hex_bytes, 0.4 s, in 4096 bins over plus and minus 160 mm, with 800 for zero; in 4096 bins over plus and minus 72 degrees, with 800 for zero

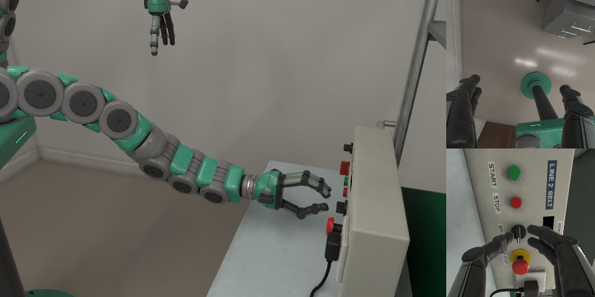R 217 467 689, 95 -1 -31, -1 -100 0, 21, tips 0 -20 146, 12 19 146, -12 19 146. L -181 221 1134, 0 100 0, -14 0 -99, 126, tips 0 75 145, 12 -74 147, -12 -74 147. Camera 1317, 0 45 90, 100 0 0

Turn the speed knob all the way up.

7907D69398038047FDD3F8008008008008008008008008007FC7F68008008007FF000800800800800800800800800800
